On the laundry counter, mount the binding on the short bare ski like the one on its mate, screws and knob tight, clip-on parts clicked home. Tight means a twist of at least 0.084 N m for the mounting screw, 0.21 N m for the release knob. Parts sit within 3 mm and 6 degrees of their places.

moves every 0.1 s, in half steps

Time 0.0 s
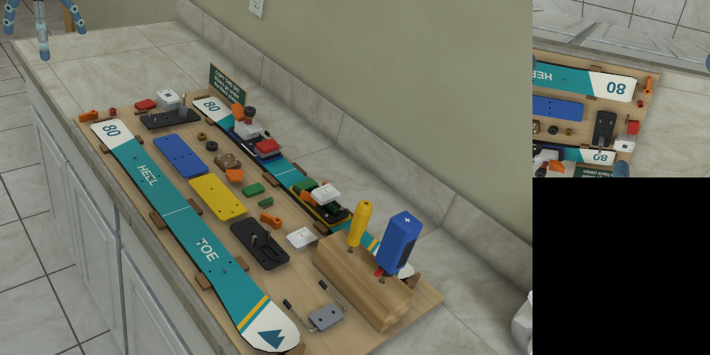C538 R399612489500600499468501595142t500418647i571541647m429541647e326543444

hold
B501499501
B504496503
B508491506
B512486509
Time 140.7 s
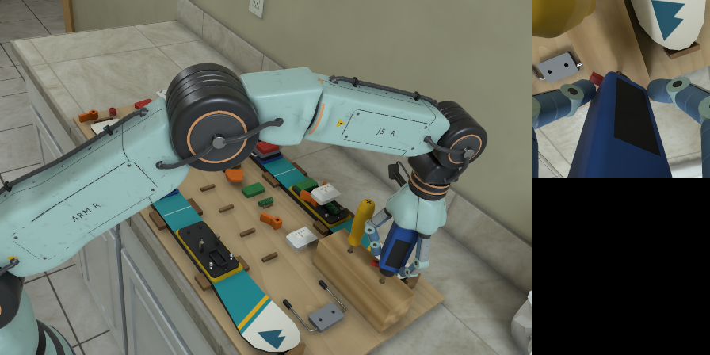C538 R577647394499600499597501474049t500468647i528516647m472517647e494577374

Rt500505500i495497500m505497500
Rt500501500i498499500m502499500
Rt500517493i478487489m522487489
Rt500533483i460477472m540477472
Rt500543472i451472455m549472455
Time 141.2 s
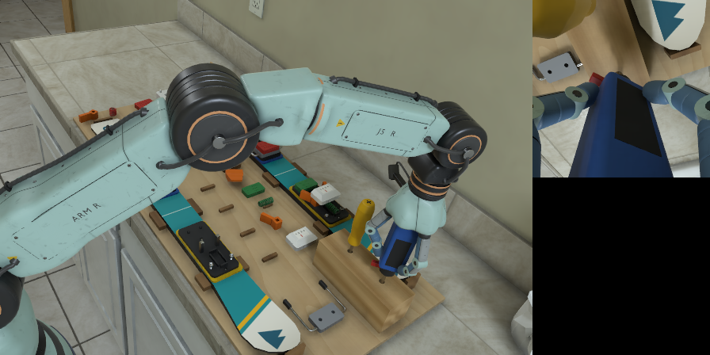C538 R576647394499600499597501474042t500472646i526514646m474514646e494577374

Rt500541473i452474457
R500492500
R500482500t500539475m548474457
R500468500t500538475
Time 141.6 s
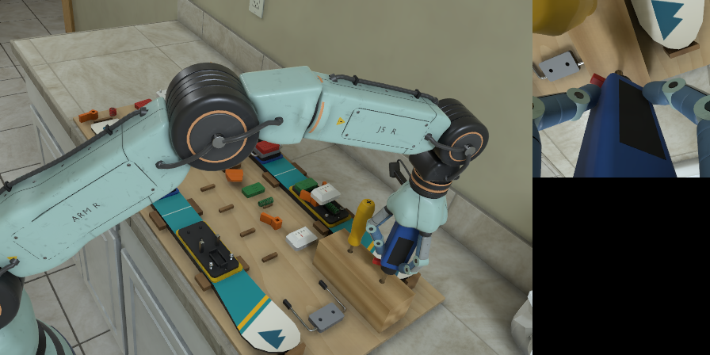C538 R577645394499600499597501474040t500474645i525514646m475514646e494576374

R500456500
R500444500
R500434500
R500434500
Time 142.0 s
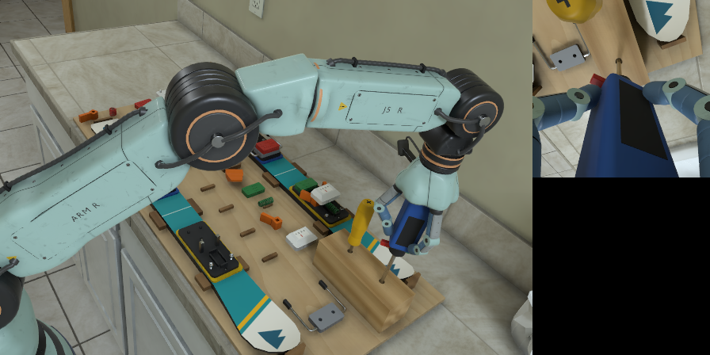C538 R577632394499600499597501474040t500474644i525514646m475515646e493576374

R500446500
R500468500
hold
hold
hold
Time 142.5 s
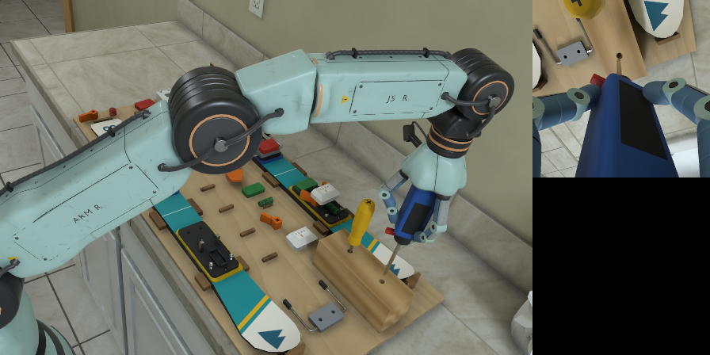C538 R577627394499600499597501474040t500474644i525514646m475515646e494577373

R479480504500494500500
R453464510500486500500
R418466519501476499500t500537476i452474456m548473456
R391482524501468499500
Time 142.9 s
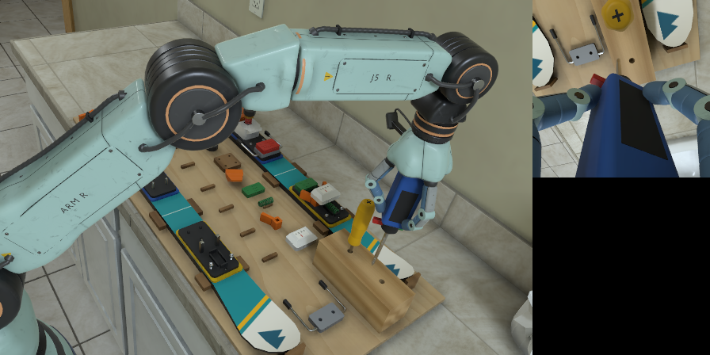C538 R567622396499600499599501484040t500474644i525514646m475515646e484567373

R377490526501462499500
R378494525503456500500
R380498526503454500500
R378502528503452500500
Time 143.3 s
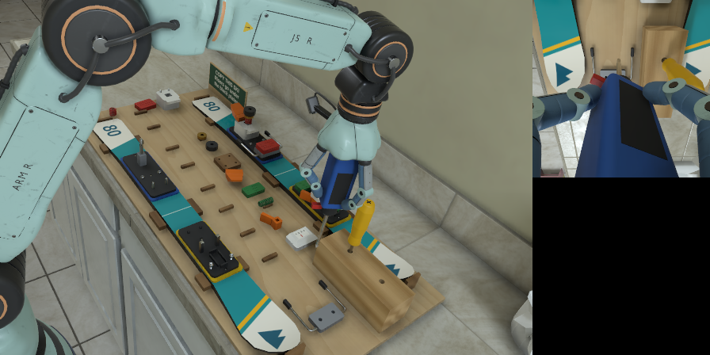C538 R541622402501600500599499516040t500474644i525514646m475515646e460550371

R377510526501454501500
R381520525500456500500
R391538524501460499500i452475456m548474456
R404554522503466500500
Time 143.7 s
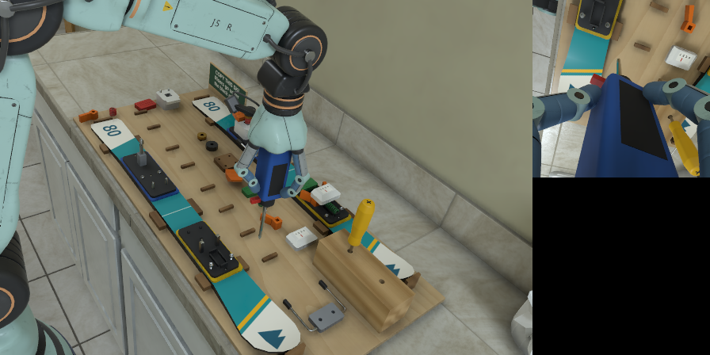C538 R515627407503600502588497548040t500474644i525514646m475515646e441543365

R436558515501478501500
R470552507500488503500
R493530501
R499508499500498500500
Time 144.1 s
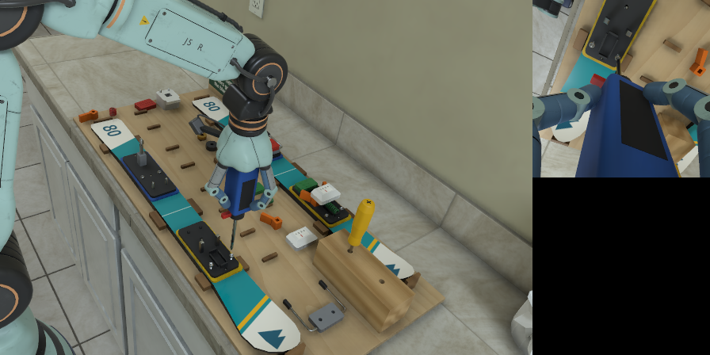C538 R506638409502600502582497558040t500474644i525515646m475515646e438542364

hold
hold
R501502499
R501508496
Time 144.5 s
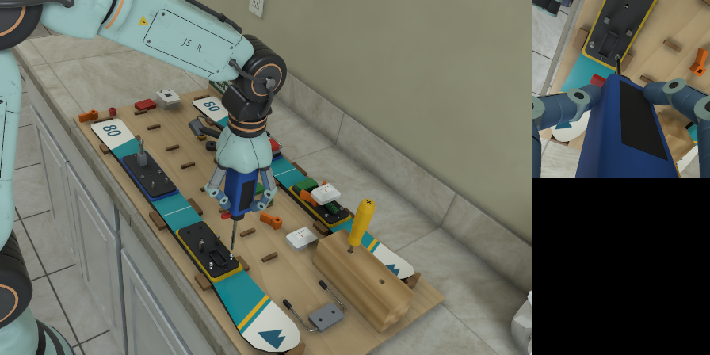C538 R506638409502600502581497558040t500474644i525515646m475515646e438542364

R501512496t500536477i451475456m549474456
R500512497
R500512500
R500512500
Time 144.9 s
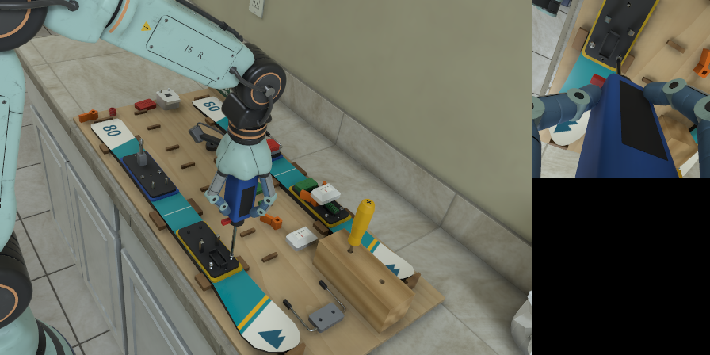C538 R506641408502600502581497558040t500474644i525515646m475515646e439542365

R500512500
R500516500
R500518500
R500518500t500537476i453472457m547472457
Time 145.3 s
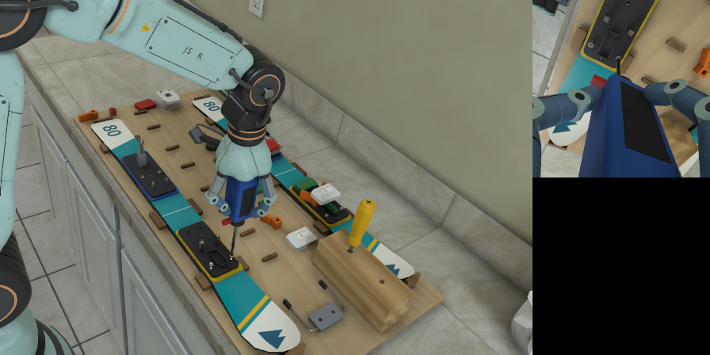C538 R506641408503600503581496558040t500475644i525516645m475516646e439542365

hold
R497518500
hold
R500518500
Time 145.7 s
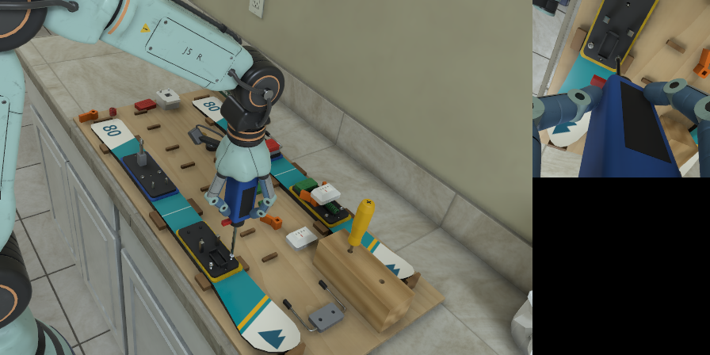C538 R506642408503600503581496558040t500475644i525515645m475515646e439542365

hold
hold
hold
R499518499
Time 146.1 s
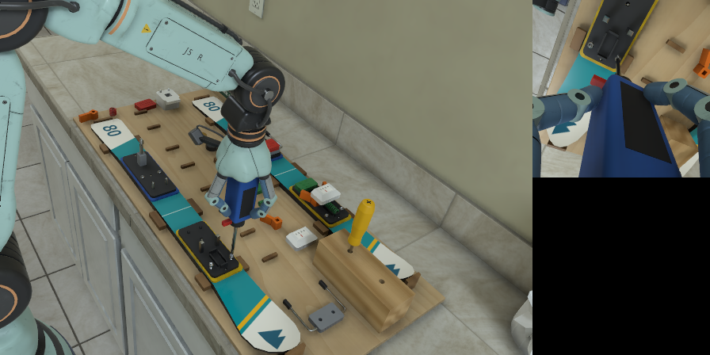C538 R506642408503600503581496558040t500475644i525515645m475515646e439542365

hold
hold
R500518500
hold
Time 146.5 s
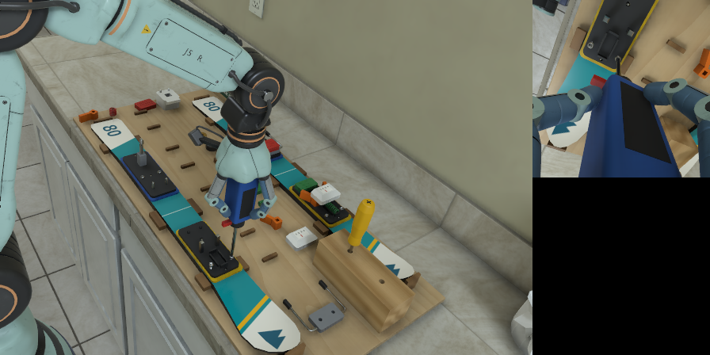C538 R506642408503600503581496558040t500475644i525515645m475515646e439542365

hold
hold
R497518500
hold
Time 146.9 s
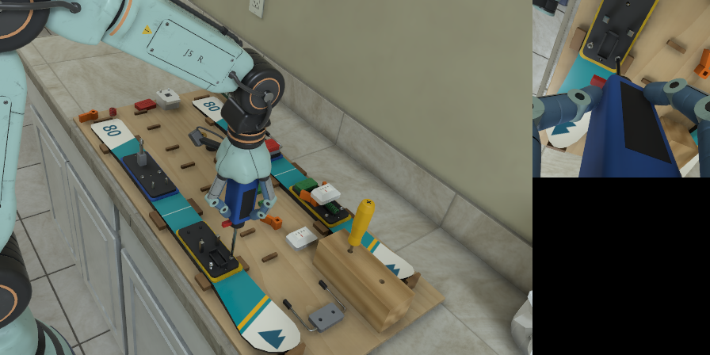C538 R506643408503600503581496558040t500475644i525515645m475515645e439542365

hold
R500516500
R500516500
hold
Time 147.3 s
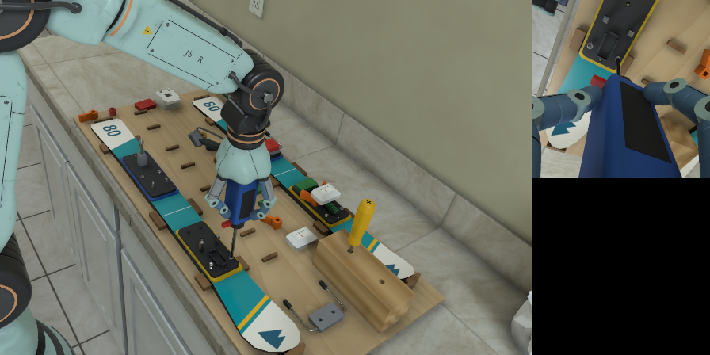C538 R506643409503600503581496558040t500475644i525515645m475515646e440542365

R499516499
hold
hold
hold
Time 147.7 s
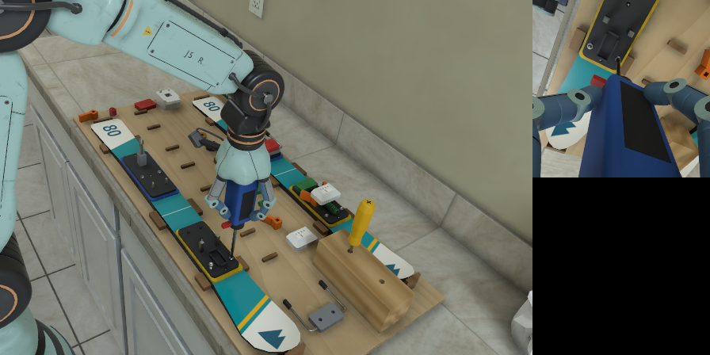C538 R506643408503600503581496558040t500475644i526514645m475515645e440542365

hold
R499514501t500536477i447479456m541468460
R499512504500504503500i446484458m538465461
R497510503501500504500
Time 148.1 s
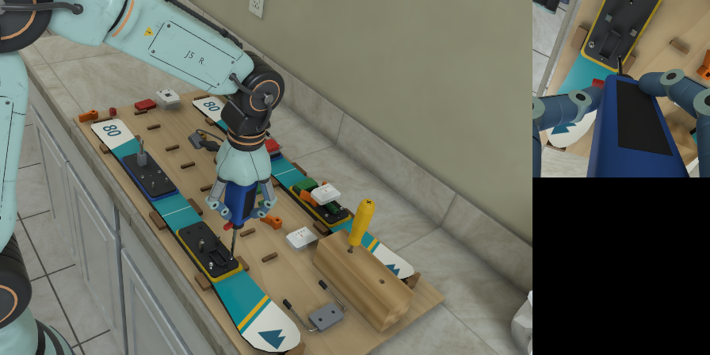C538 R507644408503600502581497559039t500476643i530507645m481520644e440543365

R497504503501492501500i445485458m537464461
R497500503501486501500
R497498503501484501500i445484456m538464460
R499498501501488501500
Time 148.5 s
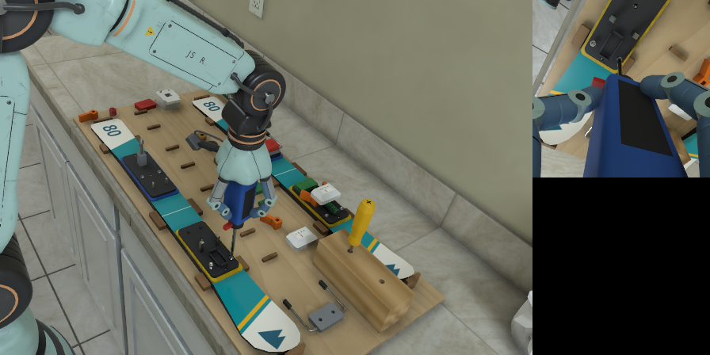C538 R506643408502600502574497567039t500476643i529510645m479517645e440543365

hold
hold
Ri447482456
R500498500501504501500
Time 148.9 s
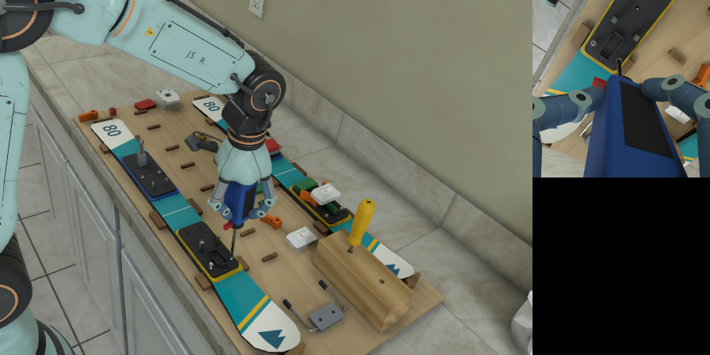C538 R506644408501600503572497570037t500477643i527512645m477514645e440543365

hold
R500498500500504500500
hold
hold
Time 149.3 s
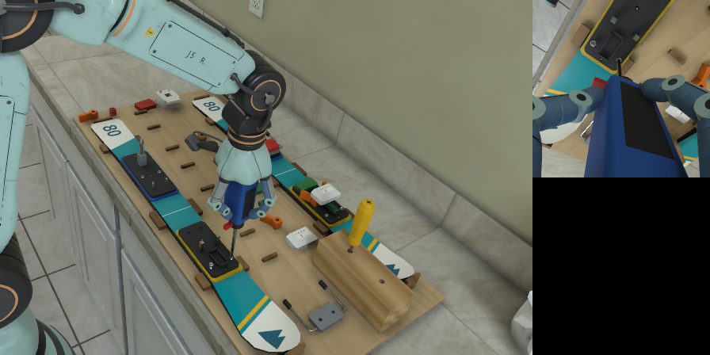C538 R506643408501600503572497569037t500477643i527512645m477514645e440543365

R500500500501488501500t501534478i447483456
R501500499501470501500
R501500499500464500500
R500498497500464500500t501534478m546473459
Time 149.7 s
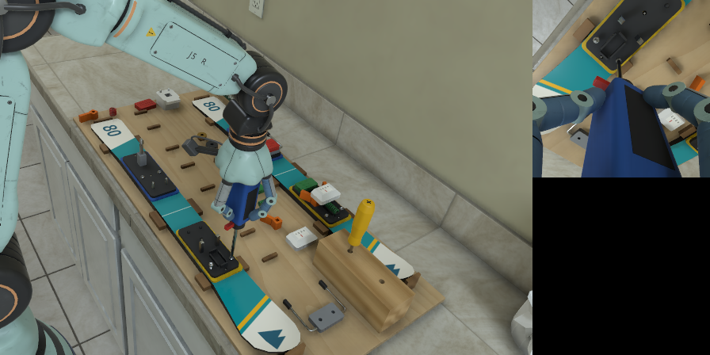C538 R506644408500600503557497582036t500478643i521517645m472506645e440543366

R500496500500478500500t501533479i454476458m550480459
Rt501531479i456472458m551484459
R503496500t501530480i457470458m552485459
hold
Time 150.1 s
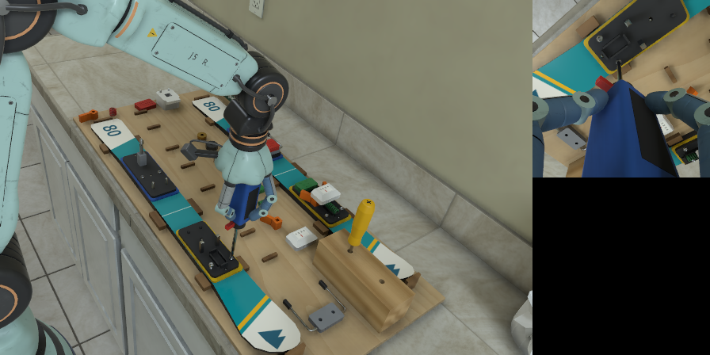C538 R506644408499600503549498587036t500480642i519520645m470504644e441543366

Ri458469457m553486459
hold
R501494499500498497500i458468456m554487459
R500492500501488499500
